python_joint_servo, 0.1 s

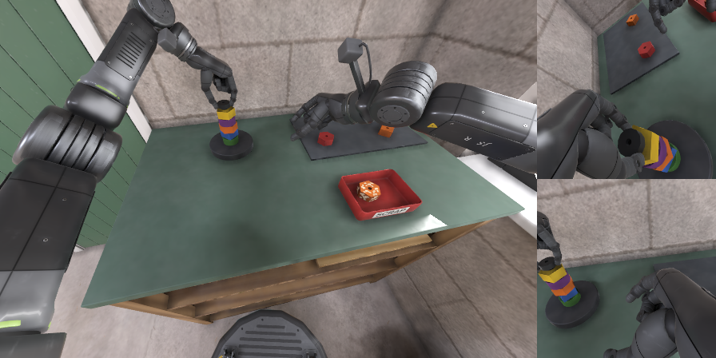R joints 109 47 -86 110 -108 49 -87, 561 -52 153, 6 70 -71, 100 -8 1, 44, tips 15 6 125, 15 87 125, 6 44 74, -10 40 66, -22 39 60. L joints 103 19 -53 40 90 -91 -45, 670 152 160, 1 -1 -100, -38 92 -1, 17, tips 18 -25 124, 17 -68 125, 7 -45 62, -10 -43 56, -22 -42 51. Torso joints 183. Base. Head 2 39. Camera 161 2 403, 66 3 -75, 3 -100 -1
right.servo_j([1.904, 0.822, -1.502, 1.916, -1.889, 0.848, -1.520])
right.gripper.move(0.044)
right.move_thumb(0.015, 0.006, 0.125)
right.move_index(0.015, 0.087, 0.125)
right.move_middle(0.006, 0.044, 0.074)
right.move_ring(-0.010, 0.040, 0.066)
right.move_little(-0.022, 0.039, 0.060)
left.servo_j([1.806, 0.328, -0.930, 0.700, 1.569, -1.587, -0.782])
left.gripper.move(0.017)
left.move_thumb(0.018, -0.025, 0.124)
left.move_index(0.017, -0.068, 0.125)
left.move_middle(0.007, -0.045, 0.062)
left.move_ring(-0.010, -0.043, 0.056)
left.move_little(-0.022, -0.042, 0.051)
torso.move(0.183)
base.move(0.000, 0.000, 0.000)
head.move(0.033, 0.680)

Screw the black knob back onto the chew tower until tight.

right.move_index(0.015, 0.086, 0.125)
right.move_little(-0.021, 0.039, 0.059)
left.servo_j([1.808, 0.327, -0.930, 0.699, 1.569, -1.589, -0.782])
left.gripper.move(0.003)
left.move_thumb(0.018, -0.028, 0.123)
left.move_index(0.017, -0.065, 0.125)
left.move_ring(-0.011, -0.043, 0.055)
left.move_little(-0.022, -0.042, 0.050)
